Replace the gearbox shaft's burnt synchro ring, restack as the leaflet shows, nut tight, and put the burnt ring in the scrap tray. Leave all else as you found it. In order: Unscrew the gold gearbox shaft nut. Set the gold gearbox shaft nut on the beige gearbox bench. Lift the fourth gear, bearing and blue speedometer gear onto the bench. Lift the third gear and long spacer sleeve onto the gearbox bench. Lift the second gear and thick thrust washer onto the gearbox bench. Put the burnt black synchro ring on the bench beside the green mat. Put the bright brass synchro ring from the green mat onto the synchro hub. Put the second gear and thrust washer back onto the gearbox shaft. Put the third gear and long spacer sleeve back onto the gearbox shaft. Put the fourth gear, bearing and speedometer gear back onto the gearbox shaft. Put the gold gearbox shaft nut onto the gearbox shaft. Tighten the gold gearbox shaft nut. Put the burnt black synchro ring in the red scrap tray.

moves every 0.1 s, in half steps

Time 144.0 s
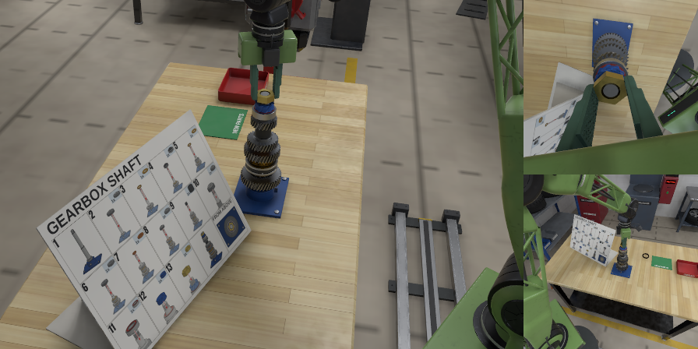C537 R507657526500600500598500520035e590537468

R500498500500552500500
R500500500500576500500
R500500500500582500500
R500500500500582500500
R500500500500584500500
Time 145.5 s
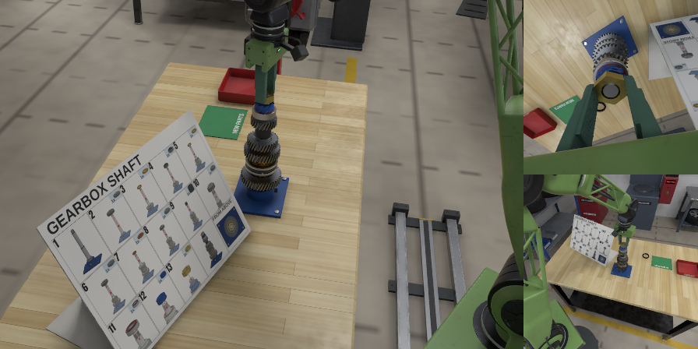C537 R507657526500600500454500411035e590537468

R500500500500582500500
R500500500500582500500
R500500500500584500500
R500500500500584500500
R500500500500582500500
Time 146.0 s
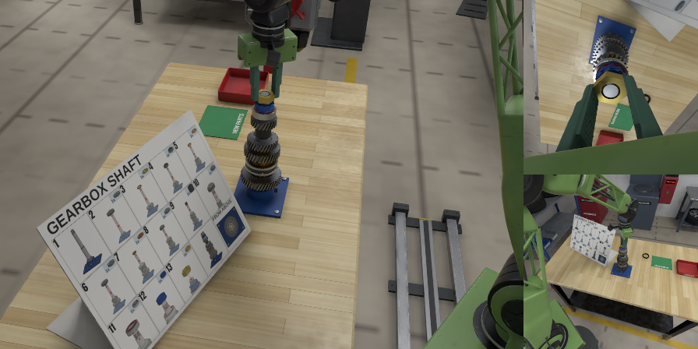C537 R507657526500600500405500468035e590537468

R500500500500582500500
R500500500500584500500
R500500500500584500500
R500500500500584500500
R500500500500582500500
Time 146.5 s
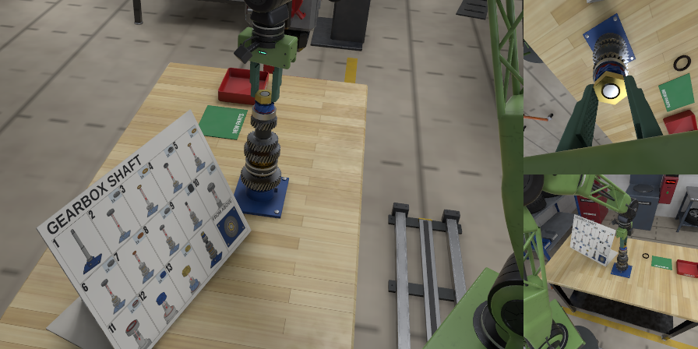C537 R507657526500600500410500544035e590537468

R500500500500582500500
R500500500500584500500
R500500500500584500500
R500500500500582500500
R500500500500582500500
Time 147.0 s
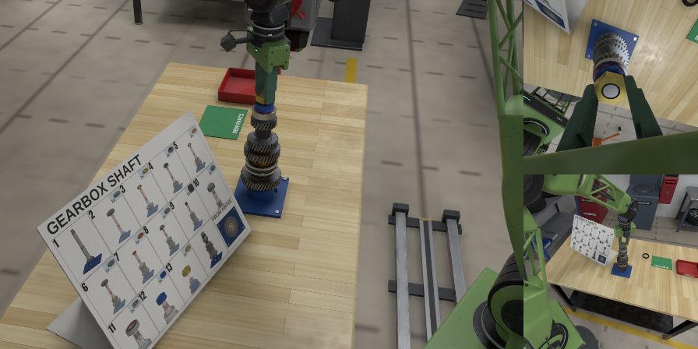C537 R507657526500600500459500591035e590537468

R500500500500584500500
R500500500500584500500
R500498500500582500500
R500498500500558500500
R500498500500526500500
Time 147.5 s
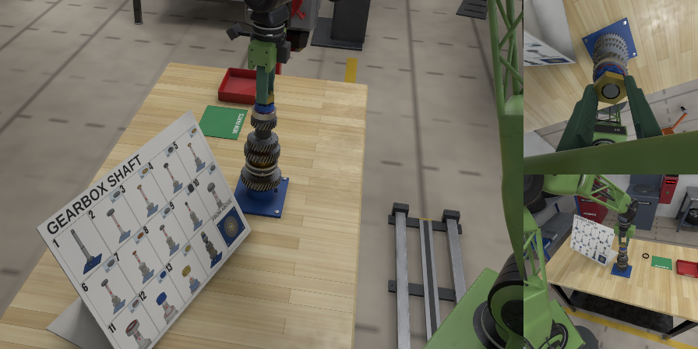C537 R507657526500600500528500596035e590537468

hold
hold
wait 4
R500496500500500500514
hold
hold
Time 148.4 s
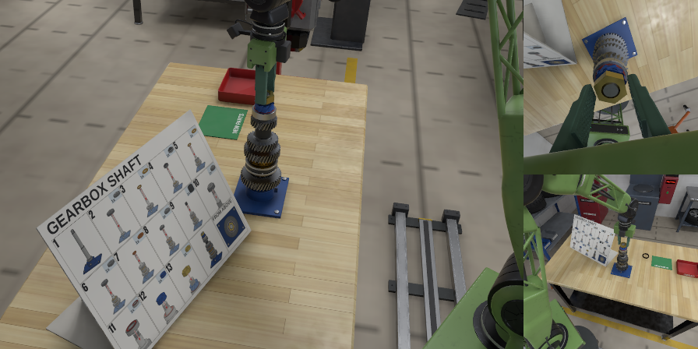C537 R507656526500600500531500595049e590537468

hold
R500502500500490500500
R500500500500458500500
R500500500500430500500
R500500500500418500500
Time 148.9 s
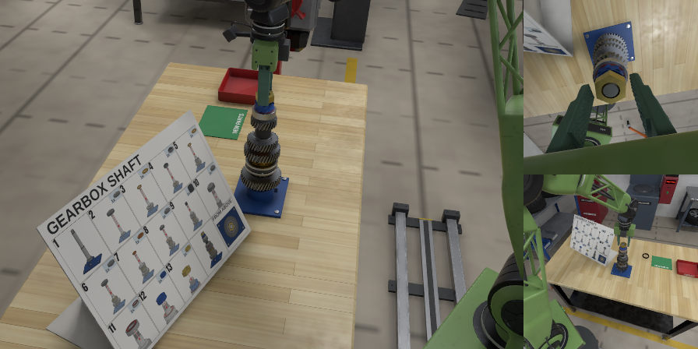C537 R507656526500600500511500599049e590537468

R500500500500418500500
R500500500500418500500
R500500500500416500500
R500500500500416500500
R500500500500418500500
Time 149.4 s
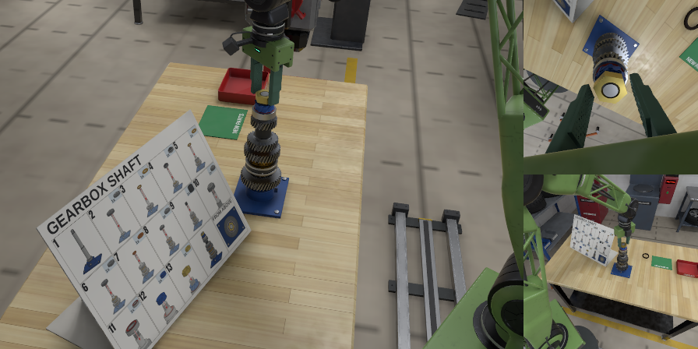C537 R507656526500600500432500573049e590537468

R500500500500418500500
R500500500500416500500
R500500500500416500500
R500500500500418500500
R500500500500418500500
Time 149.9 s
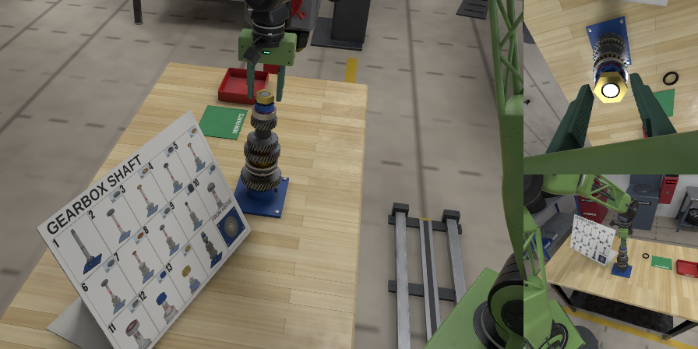C537 R507656526500600500400500505049e590537468

R500500500500418500500
R500500500500416500500
R500500500500416500500
R500500500500418500500
R500500500500418500500
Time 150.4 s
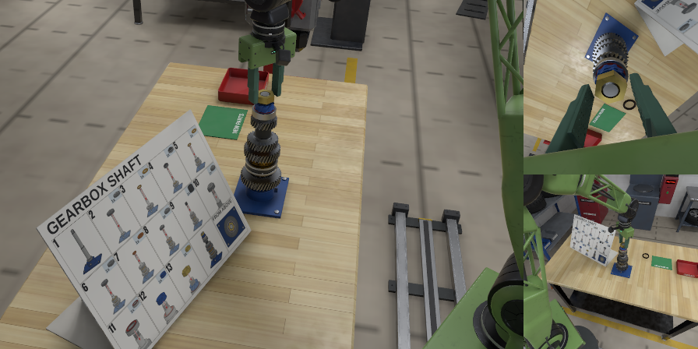C537 R507656526500600500425500434049e590537468

R500500500500416500500
R500500500500416500500
R500500500500418500500
R500500500500418500500
R500500500500418500500
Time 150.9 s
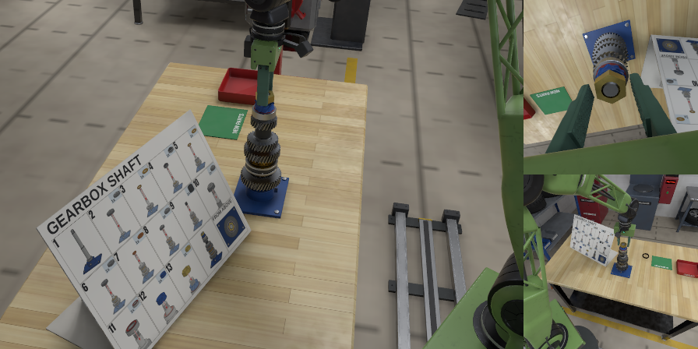C537 R507656526500600500485500401049e590537468

R500500500500418500500
R500500500500416500500
R500500500502416500500
R500500500502418500500
R500500500500418500500
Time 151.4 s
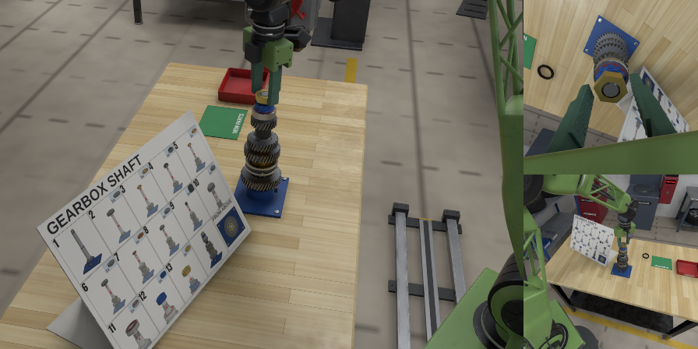C537 R507656526500600500564500424049e590537468

R500500500500416500500
R500500500500416500500
R500500500500418500500
R500500500500418500500
R500500500500418500500
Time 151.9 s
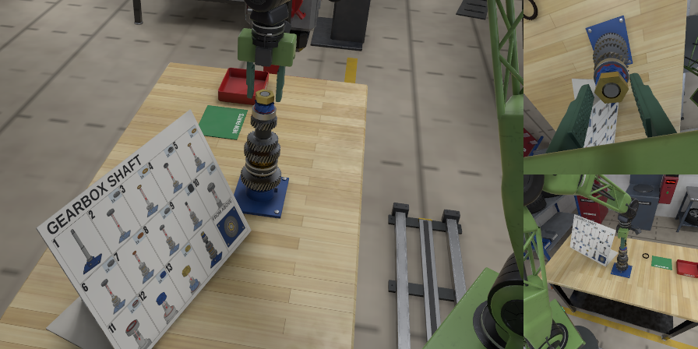C537 R507656526500600500600500490049e590537468

R500500500500432500500
R500500500500464500500
hold
hold
hold
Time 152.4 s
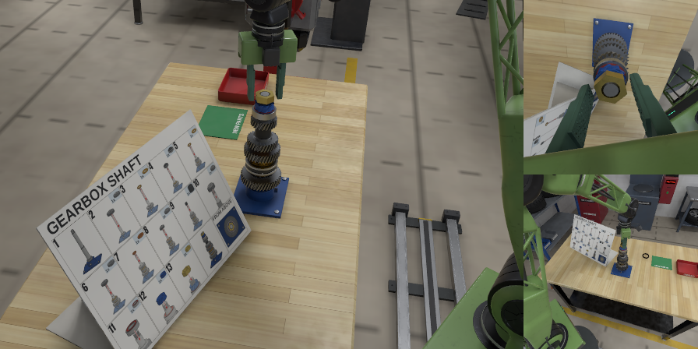C537 R507656526500600500598500521049e590537468

hold
hold
R500502500
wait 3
R500500500500500500460
R500500500500500500460
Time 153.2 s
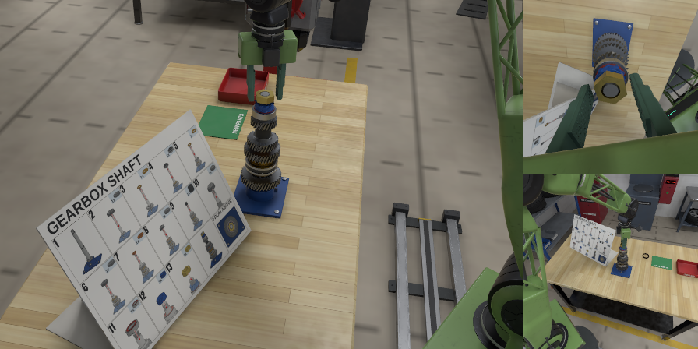C537 R507657526500600500598500521048e590537468

R500500500500500500460
R500500500500500500461
hold
hold
R500500500500516500500
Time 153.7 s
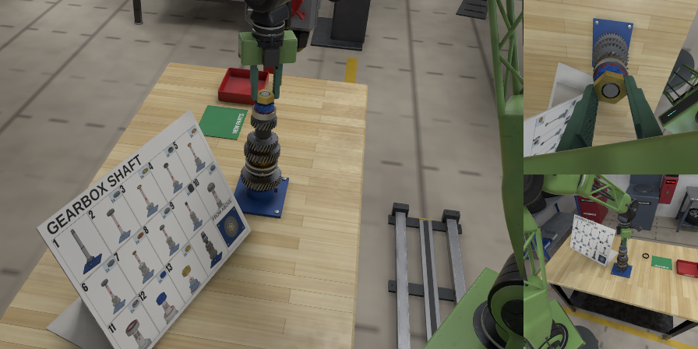C537 R507657526500600500598500521035e590537468

R500500500500548500500
R500500500500572500500
R500500500500582500500
R500500500500584500500
R500500500500584500500
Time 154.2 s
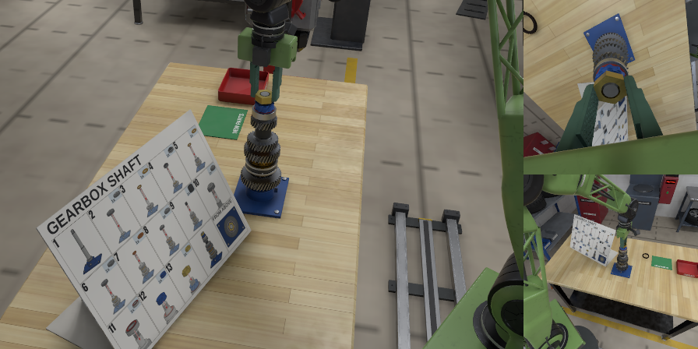C537 R507657526500600500595500468035e590537468

R500500500500582500500
R500500500500582500500
R500500500500584500500
R500500500500584500500
R500500500500582500500
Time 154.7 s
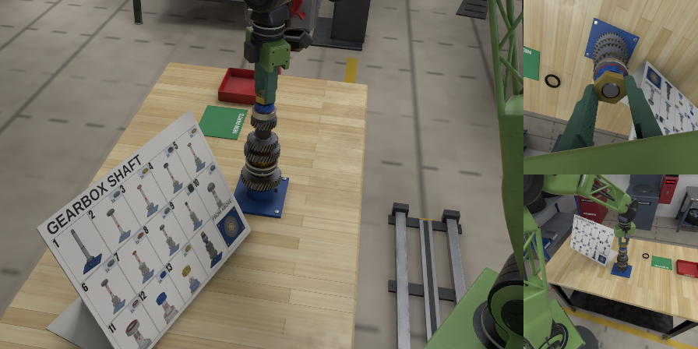C537 R507657526500600500538500408035e590537468

R500500500500582500500
R500500500500584500500
R500500500500584500500
R500500500500582500500
R500500500500582500500
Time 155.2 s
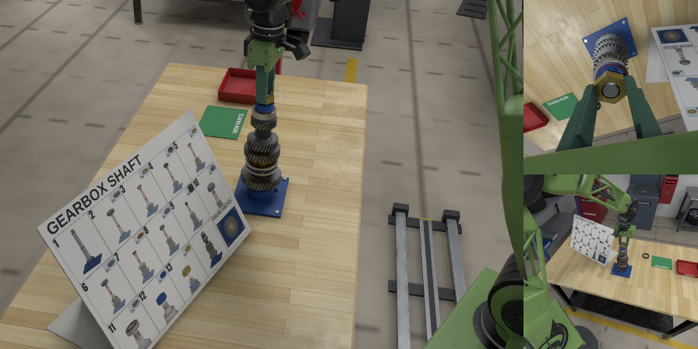C537 R507657526500600500463500407035e590537468

R500500500500584500500
R500500500500584500500
R500500500500584500500
R500500500500582500500
R500500500500582500500
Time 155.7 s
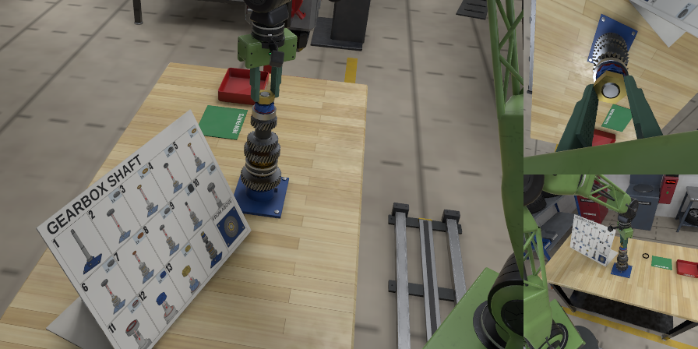C537 R507657526500600500412500453035e590537468

R500500500500584500500
R500500500500584500500
R500500500500582500500
R500500500500582500500
R500500500500584500500
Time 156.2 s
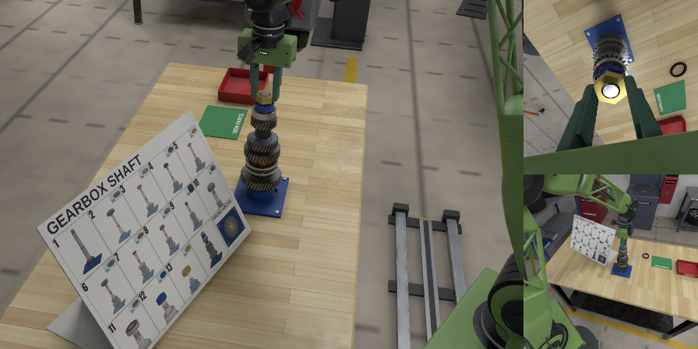C537 R507657526500600500406500535035e590537468

R500500500500584500500
R500500500500584500500
R500500500500584500500
R500500500500582500500
R500500500500582500500
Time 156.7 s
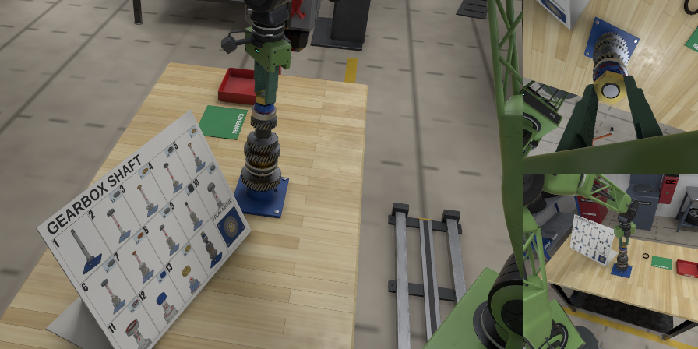C537 R507657526500600500451500587035e590537468

R500500500500584500500
R500500500500584500500
R500500500500582500500
R500500500500560500500
R500500500500528500500
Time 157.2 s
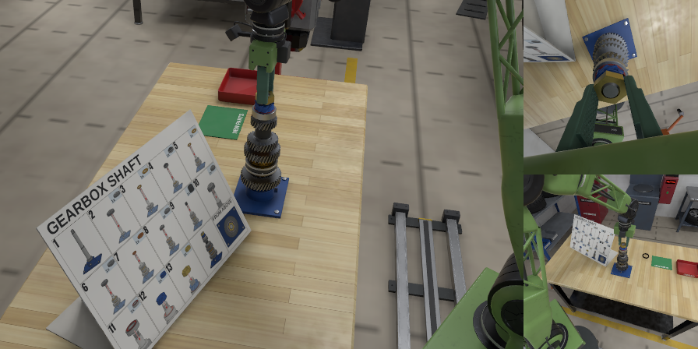C537 R507657526500600500527500596035e590537468

hold
hold
R500500500500500500514
hold
hold
